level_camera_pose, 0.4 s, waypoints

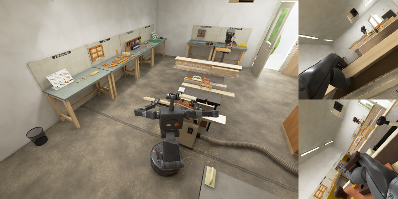R 645 1281 1691, -72 -22 66, 68 -6 73, 0, tips 14 51 119, 22 50 125, 4 43 121, -13 47 122, -27 50 109. L 155 1414 1848, 30 71 64, -31 70 -64, 26, tips 15 -28 123, 15 -69 124, 4 -69 125, -12 -68 121, -28 -68 109. Base. Camera 2289, -1 59 80, 100 1 0
R661820673428478566568494573000t500500500i500500500m500500500r500500500l500500500 L539854712530571564469570436026t500500500i500500500m500500500r500500500l500500500 B500500500

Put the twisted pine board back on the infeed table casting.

R661819673428477566568495573000t509537472i496469481m502493495l502500500 L542845720516593534460538417011t506454473i505528489m501515495r501508498l500499500
